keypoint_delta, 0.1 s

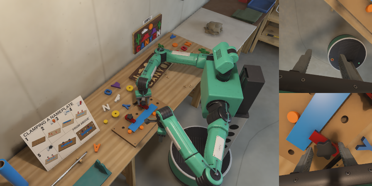R 26 1313 1066, 2 100 -1, -98 2 -18, 58. L 127 1179 707, -1 100 -2, 18 2 98, 62. Base. Camera 1397, 0 75 66, 100 0 0

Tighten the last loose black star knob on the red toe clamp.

R501500500484501534515499467 L500500500500500500500500500 B500500500
